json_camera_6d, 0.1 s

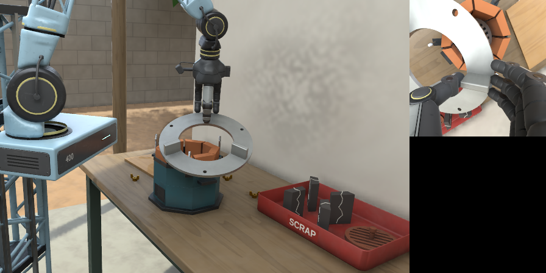R 7 -82 1306, -5 89 45, 2 -45 89, 46, tips 0 -36 177, 30 32 177, 0 33 178, -30 31 177. Base. Camera 576, 5 -96 -26
{"arm": {"position": [0.007, -0.082, 1.306], "rotation": [-0.999, -0.049, -0.008, 0.015, -0.451, 0.892], "gripper": 0.046, "thumb": [0.000, -0.036, 0.177], "index": [0.030, 0.032, 0.177], "middle": [0.000, 0.033, 0.178], "ring": [-0.030, 0.031, 0.177]}, "base": [0.000, 0.000, 0.000]}

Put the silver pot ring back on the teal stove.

{"arm": {"position": [-0.016, -0.111, 1.341], "rotation": [-0.998, -0.049, -0.035, -0.011, -0.413, 0.911], "gripper": 0.031, "thumb": [0.000, -0.007, 0.166], "index": [0.030, 0.017, 0.174], "middle": [0.000, 0.019, 0.174], "ring": [-0.030, 0.019, 0.174]}, "base": [0.000, 0.000, 0.000]}
